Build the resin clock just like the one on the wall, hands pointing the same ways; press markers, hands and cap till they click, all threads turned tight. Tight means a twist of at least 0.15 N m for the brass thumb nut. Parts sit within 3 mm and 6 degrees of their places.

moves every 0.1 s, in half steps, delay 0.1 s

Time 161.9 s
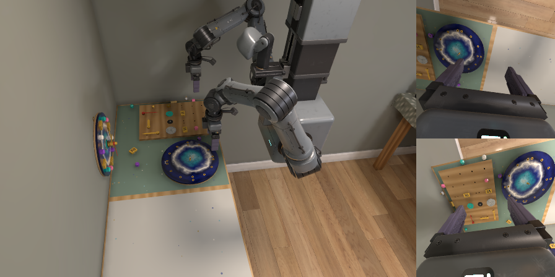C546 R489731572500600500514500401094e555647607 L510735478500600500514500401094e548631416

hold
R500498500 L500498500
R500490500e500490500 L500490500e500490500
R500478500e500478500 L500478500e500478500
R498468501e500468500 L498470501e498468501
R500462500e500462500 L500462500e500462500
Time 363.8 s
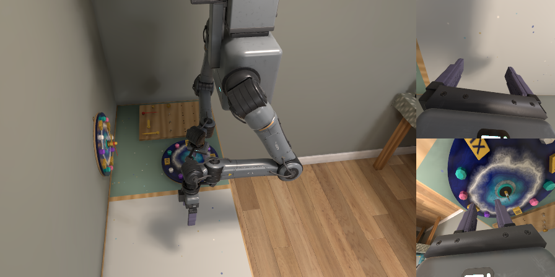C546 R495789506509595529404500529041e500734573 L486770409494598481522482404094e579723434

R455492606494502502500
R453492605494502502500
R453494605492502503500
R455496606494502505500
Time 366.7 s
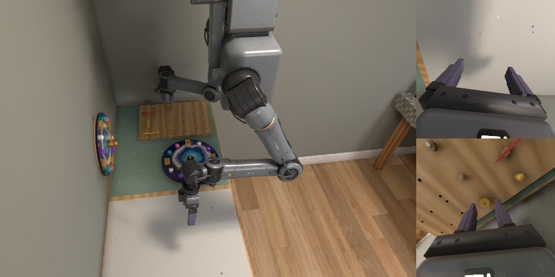C546 R446797618500600501407500538041e513736568 L486770409494598481522482404094e579723434

R500534497
R500524500500500500500
R502512499
hold
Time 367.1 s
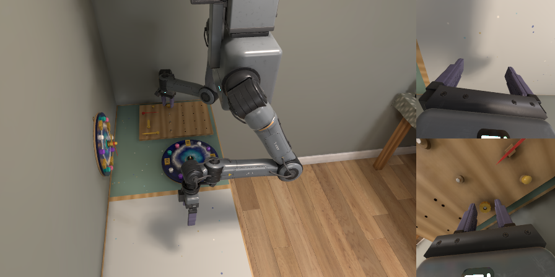C546 R446804618500600499407500537041e508736563 L486770409494598481522482404094e579723434

R500500500
hold
R500500500500500500460
hold
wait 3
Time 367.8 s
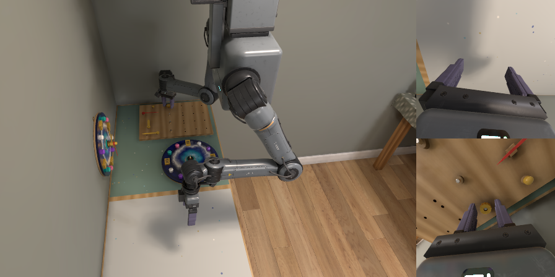C546 R446804618500600499407500537041e508736562 L486770409494598481522482404094e579723434

hold
hold
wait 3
R498486501
R500468497500498500500
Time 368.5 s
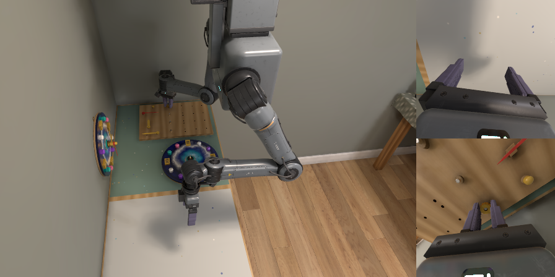C546 R446804618500600499407500537025e508736562 L486770409494598481522482404094e579723434

R510452473500482500500
R521444442500462500500
R533458413500448500500
R536474398498438501500
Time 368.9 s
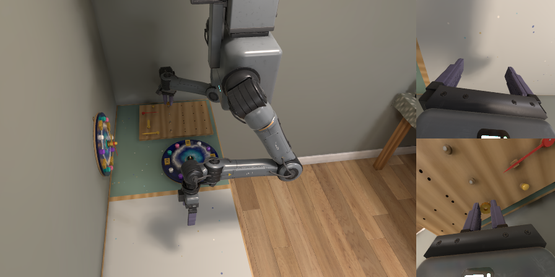C546 R448794612500600500403500523025e520736569 L486770409494598481522482404094e579723434

R536484391497434500500
R537488392499432498500
R538488397500432500500
R537488395500434500500
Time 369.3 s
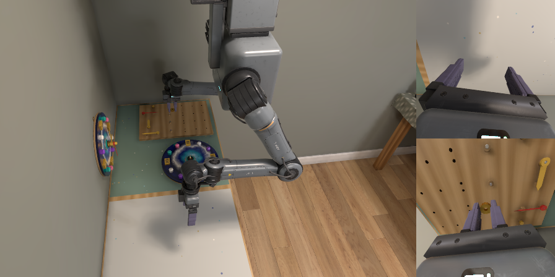C546 R456790589500600500403500475025e539733569 L486770409494598481522482404094e579723434

R535490394500434500500
R535490396498434501500
R534492395497434500500
R533492393499434498500
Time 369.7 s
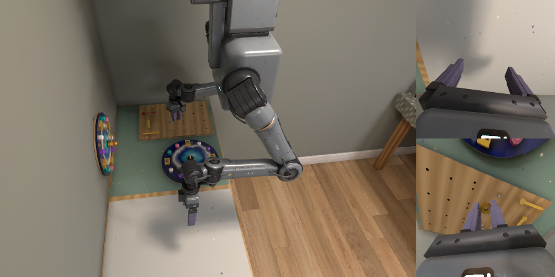C546 R464788566500600501427500431025e550728577 L486770409494598481522482404094e579723434

R534492395500434500500
R534492395498434501500
R535494394497434500500
R534496392499434498500
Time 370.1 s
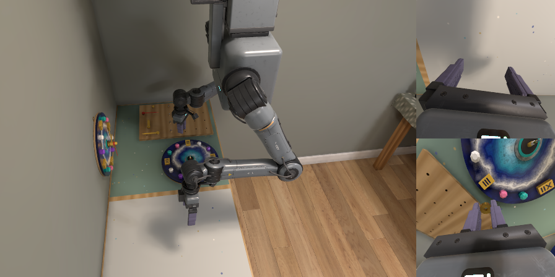C546 R473786543500600501470500405025e545726593 L486770409494598481522482404094e579723434

R535498394500434500500
R532500399500436500500
R527510412499444498500
R520522430499456498500
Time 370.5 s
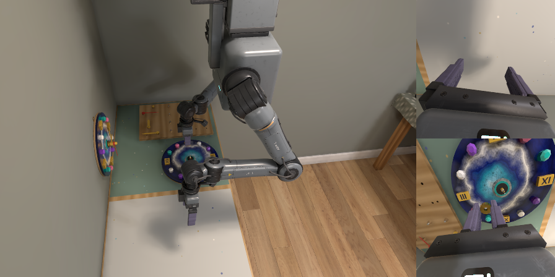C546 R481785520500600501519501402025e529729595 L486770409494598481522482404094e579723433

R510526460500474500500
R500524487
R498514501
hold
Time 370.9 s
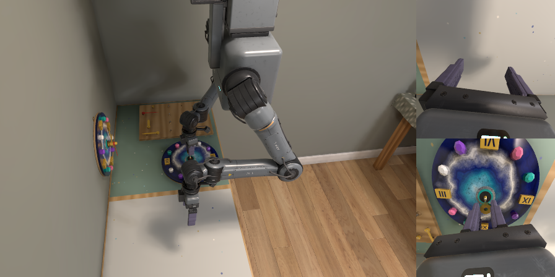C546 R484790510500600501540501408025e526732589 L486770409494598481522482404094e579723434

hold
hold
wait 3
R503506500
R504514502
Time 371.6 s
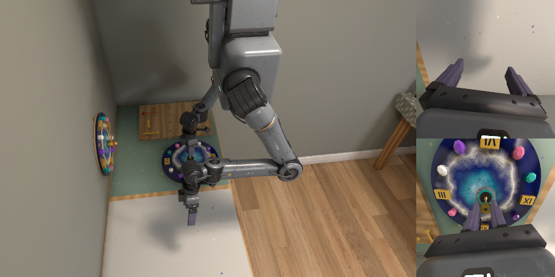C546 R484791510500600501539500408025e526732589 L486770409494598481522482404094e579723434

R503522500
R500528500
R500530500
R500528500
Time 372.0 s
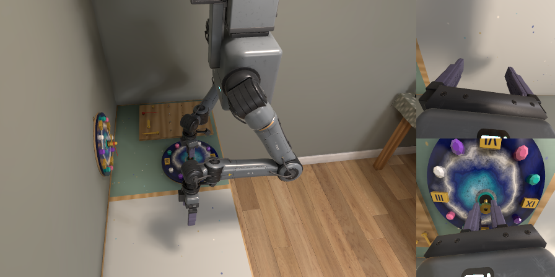C546 R484795510500600501539501408025e527732589 L486770409494598481522482404094e579723434

R500520500
R500510500
R501506502
R500508500
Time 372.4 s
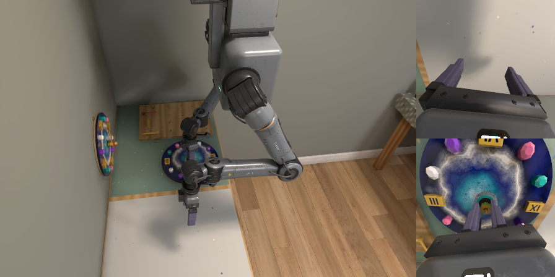C546 R484800510500600501539500408025e528732587 L486770409494598481522482404094e579723434

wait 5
R497498500
hold
hold
R497502500500524500500
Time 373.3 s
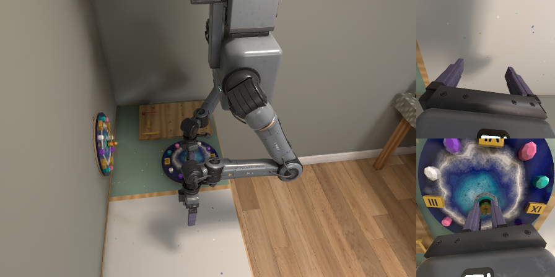C546 R484801511500600501539500408025e529732587 L486770409494598481522482404094e579723434

R499504498498552501500
R499504498498578501500
R498504497500594500500
R498504497500604500500
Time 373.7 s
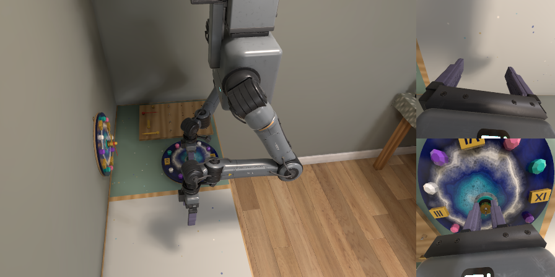C546 R484801510500600500506500400025e529732586 L486770409494598481522482404094e579723434

R496504498500606500500
R497504500500606500500
R497504500500606500500
R497504500500606500500
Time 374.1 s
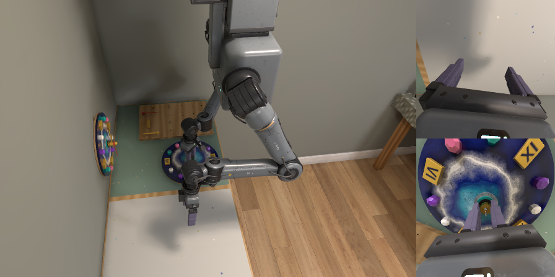C546 R484801510501600500434500425025e528733583 L487770409494598481522482404094e579723434

R497504500500606500500
R497502500500606500500
R497500500500606500500e504502479
R498500501500606500500e505500494
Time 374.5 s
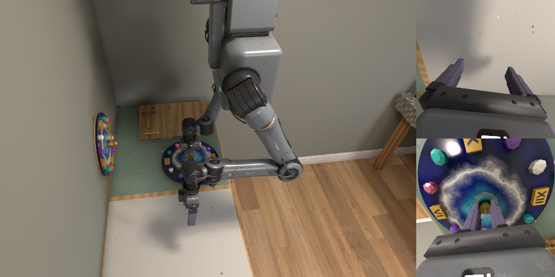C546 R484801510500600500400500495025e527734577 L486770409494598481522482404094e579723434

R498500501500606500500e503500500
R498500501500604500500e500500500
R498500501500604500500e501500492
R498500501500604500500e502500486
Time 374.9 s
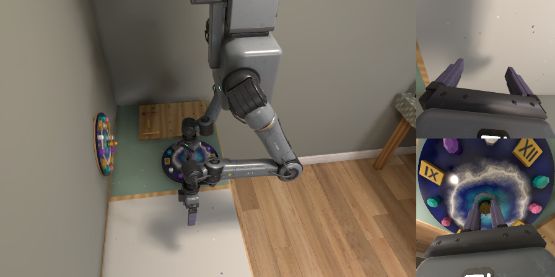C546 R483801510500600499426500568025e528735576 L486770409494598481522482404094e579723434

R498500501500600500500e502500483
R500500500500584500500e504500485
R500500500500564500500
R500500500500534500500
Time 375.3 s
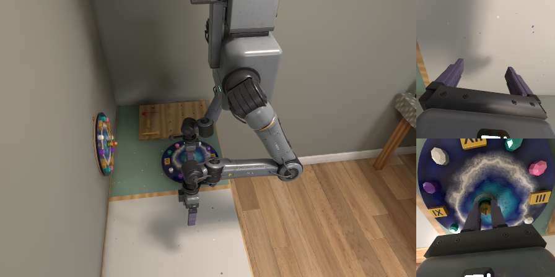C546 R483801510500600500490500599025e529735573 L486770409494598481522482404094e579723434

R500500500500510500500
hold
hold
R500500500500500500510
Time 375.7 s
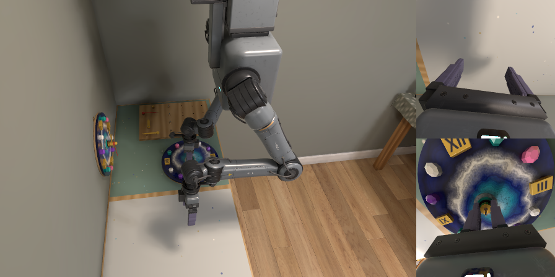C546 R483801510500600500505500600025e530735571 L486770409494598481522482404094e579723434

hold
hold
hold
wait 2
R500500500500486500500
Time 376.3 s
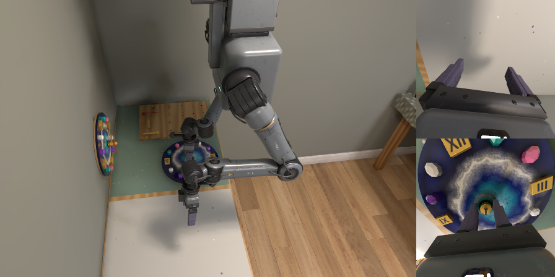C546 R483801510500600500506500600035e530735571 L486770409494598481522482404094e579723434

R500500500500460500500
R500500500500432500500
R500500500500408500500
R500500500500392500500
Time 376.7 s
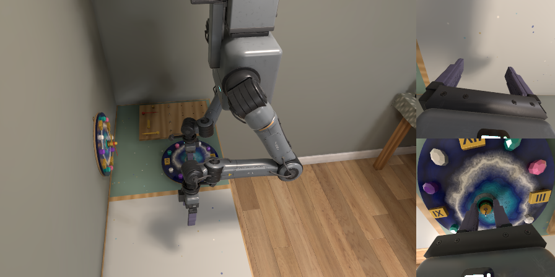C546 R483801510500600500477500597035e528735574 L486770409494598481522482404094e579723434

R500500500500388500500
R502500499500388500500
R502500499499390498500
R501500502499388498500
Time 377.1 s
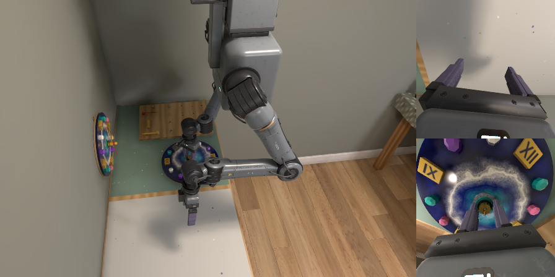C546 R483801510500600500412500548035e527734581 L486770409494598481522482404094e579723434

R501500502500388500500
R500500500498388501500
R499500498499388498500
R502500499499388498500
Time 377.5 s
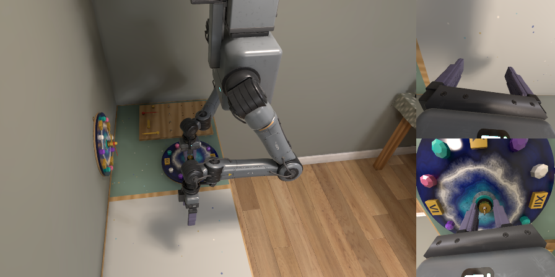C546 R483801510500600500406500465035e529732585 L486770409494598481522482404094e579723434

R500500500500388500500
R501500502500388500500
R498500501500388500500
R502500499499388498500
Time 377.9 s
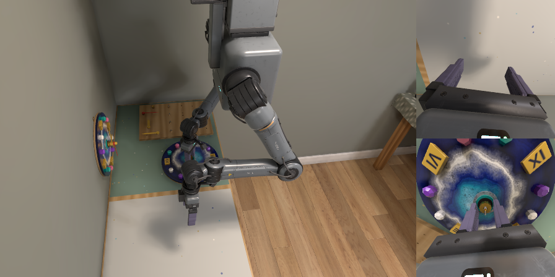C546 R483801510500600501465501406035e529732587 L486770409494598481522482404094e579723434

R499500498499388498500
R499500498500388500500
R500500500500388500500
R501500502500388500500
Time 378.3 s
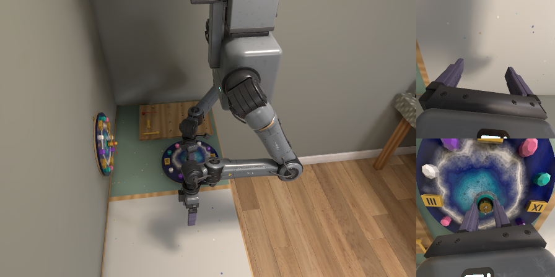C546 R483801510500600500548500412035e529732587 L486770409494598481522482404094e579723434

R502500499500390500500e485506486
R500500500500388500500
R500500500500388500500
R502502499502388499500
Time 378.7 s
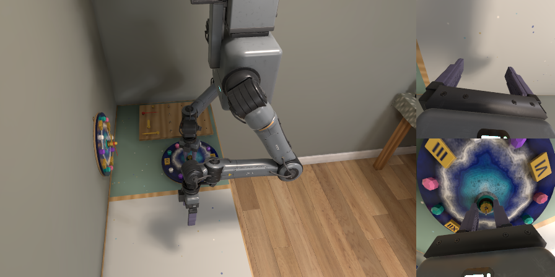C546 R483801510499600500598501479035e526733585 L486770409494598481522482404094e579723434

R499500498502388499500
R499500498500400500500
R501502502500420500500
R501500502500448500465
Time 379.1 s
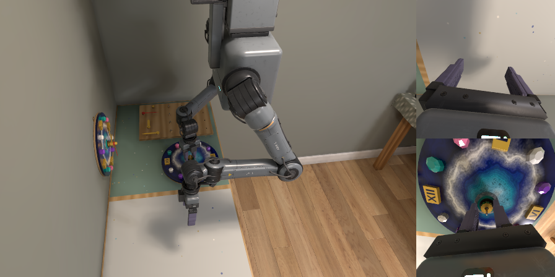C546 R484801510499600500582501557035e520734582 L486770409494598480522482404094e579723434

R502500499502478499500
hold
hold
hold
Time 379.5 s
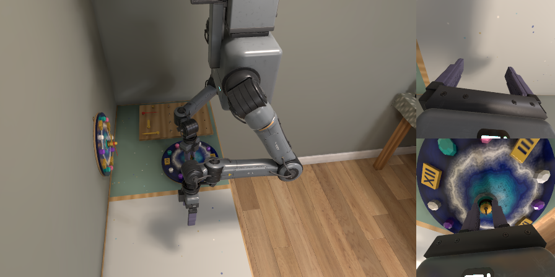C546 R484801510500600501566500575025e519735580 L486770409494598481522482404094e579723434

hold
R497500500498514501500
R497500500498540501500
R497500500500568500500
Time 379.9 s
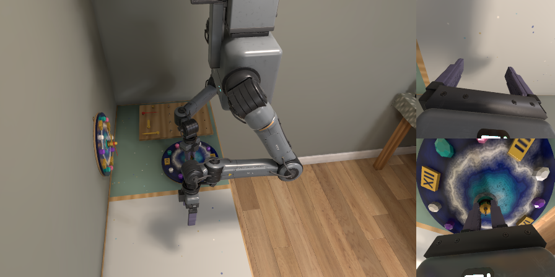C546 R484801510500600500572500569024e519734581 L486770409494598481522482404094e579723434

R497500500500594500500
R497500500498608501500
R497500500498612501500
R497500500500612500500
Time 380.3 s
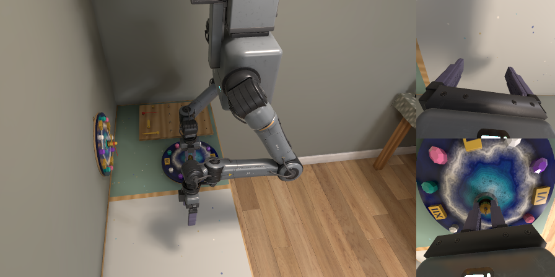C546 R484801510500600500600500505024e524734583 L487770409494598481522482404094e579723434

R497500500500612500500
R497500500498612501500
R497500500500612500500
R497500500500614500500
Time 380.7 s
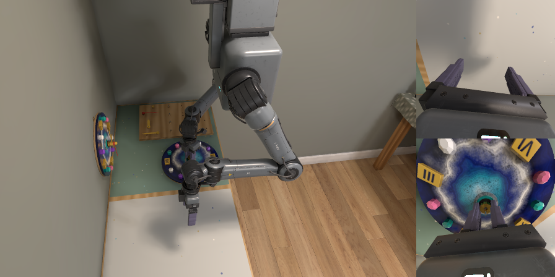C546 R484802510500600500569500427024e528732586 L487770409494598481522482404094e579723434

R497500500501612502500
R497500500501612502500
R497500500500612500500
R497500500500612500500
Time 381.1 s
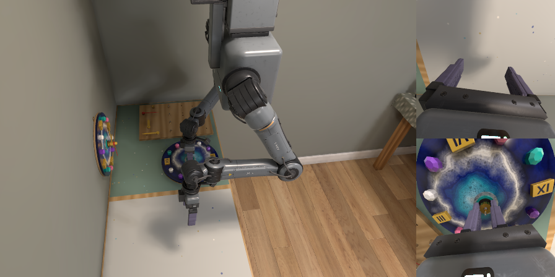C546 R484802510501600500490500400024e530732587 L487770409494598481522482404094e579723434

R497500500501612502500
R497500500501612502500
R499500498500612500500
R499500498500612500500
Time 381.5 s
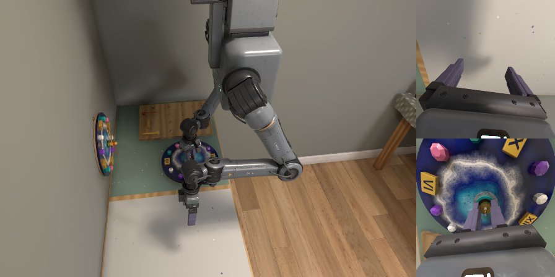C546 R484802510501600500418500442024e530732586 L486770409494598481522482404094e579723434

R499500498500612500500
R497500500500612500500
R497500500500614500500
R497500500500614500500
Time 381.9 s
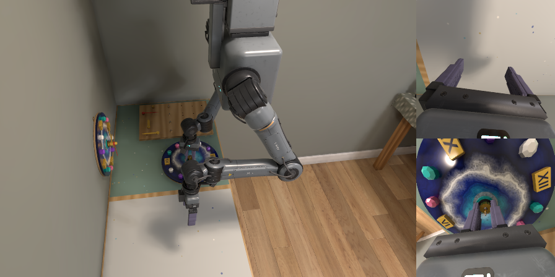C546 R484802510500600500403500524024e529733582 L487770409494598481522482404094e579723434

R497500500500612500500e500504473
R497500500500612500500
R497500500500612500500
R497500500500600500500
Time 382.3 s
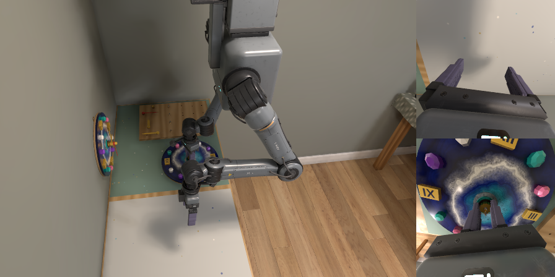C546 R484802510500600500455500589024e530734576 L486770409494598481522482404094e579723434

R499500498500580500500e518500461
R499500498500552500500
R499500498500524500500
hold
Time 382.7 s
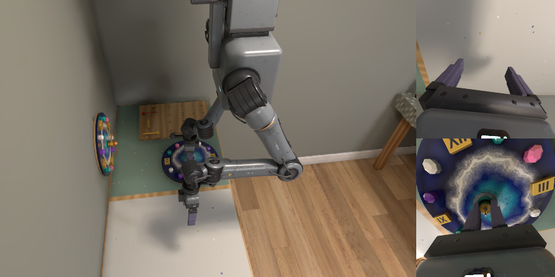C546 R484802510500600500505500600024e533734568 L486770409494598481522482404094e579723434

hold
R499500498500498500511
hold
hold
hold
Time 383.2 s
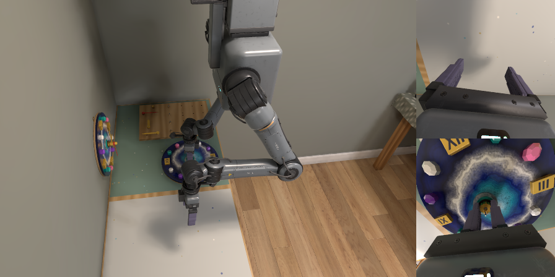C546 R484802510500600500506500600026e533734567 L486770409494598481522482404094e579723434

R500500500
hold
R500500500500496500500
R500500500500474500500
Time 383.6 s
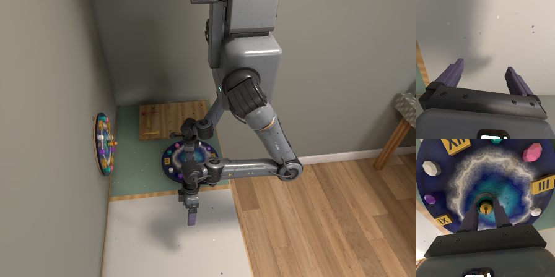C546 R484802510500600500505500600035e533734567 L486770409494598481522482404094e579723434

R498500501500446500500
R498500501500418500500
R500500500500398500500
R500500500500390500500
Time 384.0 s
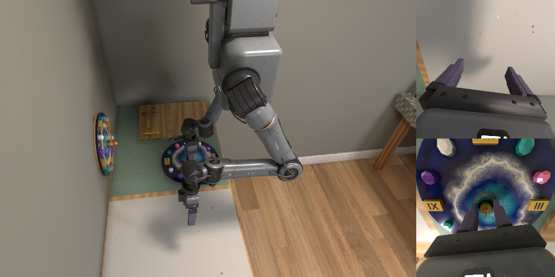C546 R483802510500600500458500591035e530735572 L486770409494598481522482404094e579723434

R501498502500388500500
R502498499498388501500
R502500499497388500500
R502500499499388498500
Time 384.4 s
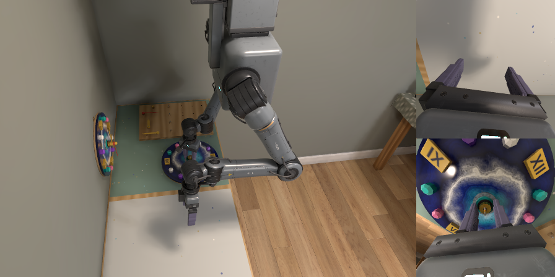C546 R484802510500600500404500528035e528734581 L486770409494598481522482404094e579723434

R500500500500388500500
R498500501500388500500
R500500500499388498500
R500500500499388498500
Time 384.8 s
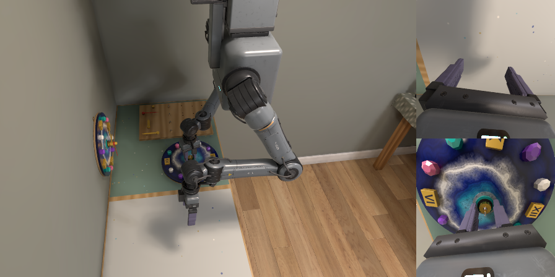C546 R484802510500600500416500446035e529733585 L486770409494598481522482404094e579723434

R500500500500390500500
R500500500500388500500
R500500500500388500500
R502500499500388500500
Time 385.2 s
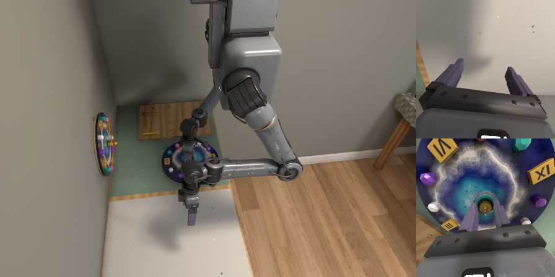C546 R484802510500600501486501401035e529732587 L486770409494598481522482404094e579723434

R499500498500388500500
R499500498499388498500
R500500500499388498500
R503500500500388500500
